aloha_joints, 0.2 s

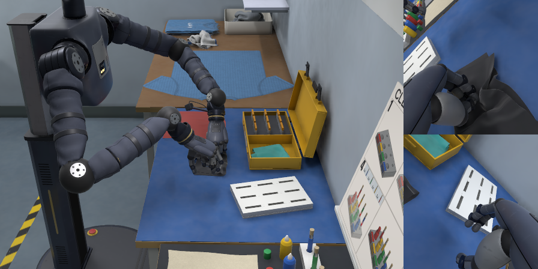R joints 19 48 -33 123 31 -75 36, 478 -218 117, 0 0 -100, 98 20 0, 43, tips 15 18 124, 24 76 125, 6 76 126, -10 40 66, -22 39 60. L joints 61 29 -92 84 90 -41 -41, 490 21 15, 0 0 -100, -7 100 0, 0, tips 17 -54 118, 23 -59 124, 5 -50 121, -10 -43 56, -22 -42 51. Torso joints 734. Base. Camera 583 -1496 946, -8 87 -48, 100 8 -1
[1.069, 0.508, -1.598, 1.468, 1.573, -0.723, -0.708, 0.00, 0.017, -0.054, 0.118, 0.023, -0.059, 0.124, 0.005, -0.050, 0.121, -0.010, -0.043, 0.056, -0.022, -0.042, 0.051, 0.337, 0.842, -0.572, 2.148, 0.549, -1.305, 0.624, 0.45, 0.015, 0.018, 0.124, 0.024, 0.076, 0.125, 0.006, 0.076, 0.126, -0.010, 0.040, 0.066, -0.022, 0.039, 0.060, 0.734, 0.000, 0.000, 0.000]

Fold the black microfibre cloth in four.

[1.076, 0.514, -1.597, 1.483, 1.568, -0.728, -0.693, 0.00, 0.018, -0.066, 0.111, 0.021, -0.045, 0.119, 0.005, -0.047, 0.119, -0.011, -0.042, 0.056, -0.021, -0.042, 0.051, 0.337, 0.843, -0.572, 2.148, 0.550, -1.305, 0.624, 0.45, 0.015, 0.018, 0.124, 0.024, 0.076, 0.125, 0.006, 0.076, 0.125, -0.010, 0.040, 0.066, -0.021, 0.039, 0.060, 0.734, 0.000, 0.000, 0.000]
